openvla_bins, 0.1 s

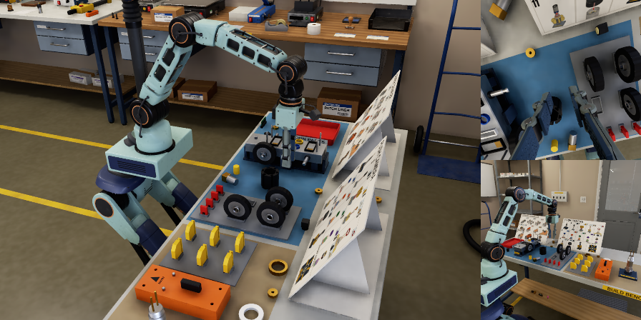R 147 -8 1360, 2 85 52, -39 49 -78, 32. Base. Camera 848, -3 -86 -51

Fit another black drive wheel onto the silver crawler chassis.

120 139 119 128 127 127 59 128 128 128
